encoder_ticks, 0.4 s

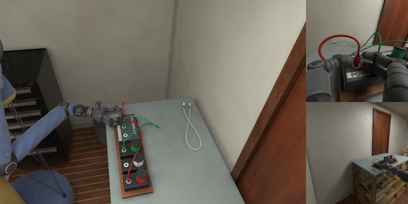R joints -19 0 -4 112 72 -2 81, 484 -542 78, 37 -93 -4, -92 -37 9, 23, tips 0 -23 159, 15 21 160, -15 24 160. Torso joints 892. Base. Camera -281 -1120 1056, 66 33 -67, 47 -88 3
1834,2051,2008,3324,2863,2020,2974,23,0,-23,159,15,21,160,-15,24,160,892,0,0,2048

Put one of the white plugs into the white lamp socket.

1698,2164,1985,3431,2703,1919,3050,23,0,-23,159,15,21,161,-15,21,160,893,0,0,2048
